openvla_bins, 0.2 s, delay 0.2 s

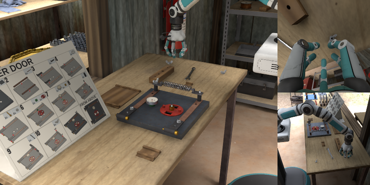R 222 -228 1894, 4 90 44, 43 -41 81, 47, tips 0 -32 147, 31 -10 146, 18 25 146, -18 26 147, -31 -10 146. Base. Camera 704, -3 -90 -44

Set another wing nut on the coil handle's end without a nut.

121 133 130 126 116 122 76 128 128 128 128 128 128 128 128 128 128 128 128 128 128 128 128 128 128
